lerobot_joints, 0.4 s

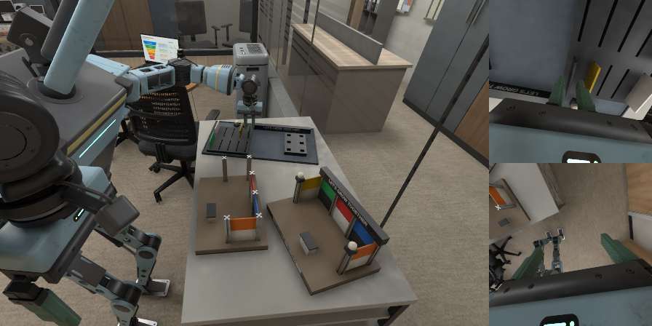R joints 159 67 -94 111 -60 115 -130, 378 -353 394, 0 1 -100, 0 -100 -1, 110. L joints 101 69 -81 74 86 -83 -88, 512 553 62, -1 0 -100, -100 5 1, 23. Torso joints 399. Base. Camera 577 -501 699, -6 77 -63, 100 9 1
{"right_j1.pos": 159.4, "right_j2.pos": 66.8, "right_j3.pos": -93.7, "right_j4.pos": 110.7, "right_j5.pos": -60.1, "right_j6.pos": 115.4, "right_j7.pos": -129.7, "right_grip.pos": 100, "left_j1.pos": 100.8, "left_j2.pos": 68.8, "left_j3.pos": -80.7, "left_j4.pos": 74.3, "left_j5.pos": 86.2, "left_j6.pos": -83.0, "left_j7.pos": -87.9, "left_grip.pos": 21, "t1.pos": 398.5, "forward.pos": 0.0, "left.pos": 0.0, "turn_left.pos": 0.0}

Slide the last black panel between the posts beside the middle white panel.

{"right_j1.pos": 159.4, "right_j2.pos": 66.8, "right_j3.pos": -93.7, "right_j4.pos": 110.6, "right_j5.pos": -60.2, "right_j6.pos": 115.4, "right_j7.pos": -129.7, "right_grip.pos": 100, "left_j1.pos": 100.2, "left_j2.pos": 68.8, "left_j3.pos": -80.7, "left_j4.pos": 74.2, "left_j5.pos": 86.1, "left_j6.pos": -82.1, "left_j7.pos": -87.9, "left_grip.pos": 21, "t1.pos": 398.6, "forward.pos": 0.0, "left.pos": 0.0, "turn_left.pos": 0.0}
